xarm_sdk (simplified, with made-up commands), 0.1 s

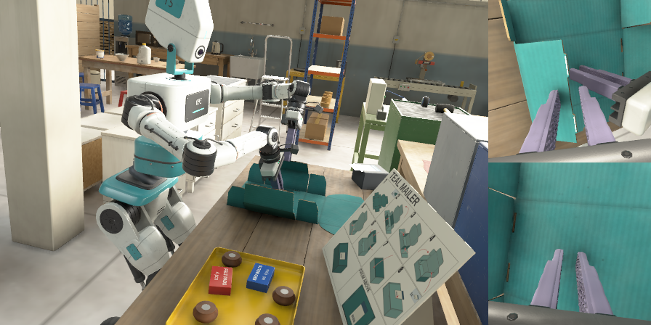R 484 -3 21, 21 37 -91, 2 -93 -38, 19. L 481 66 140, 1 -35 -94, 3 -94 35, 28. Base. Camera 717 -1333 579, -26 91 -32, 95 30 9
right.set_servo_cartesian([483.9, -3.5, 20.9, -157.4, -11.4, -3.6])
right.set_gripper_position(127)
left.set_servo_cartesian([480.7, 66.0, 139.7, 159.4, 0.1, 1.6])
left.set_gripper_position(185)
base.move(0.0, 0.0, 0.0)

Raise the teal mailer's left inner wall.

right.set_servo_cartesian([483.1, -3.5, 4.9, -157.6, -10.8, -3.6])
right.set_gripper_position(135)
left.set_servo_cartesian([471.0, 84.9, 171.9, 162.7, 0.6, 1.6])
left.set_gripper_position(331)
base.move(-0.1, 0.0, 0.0)
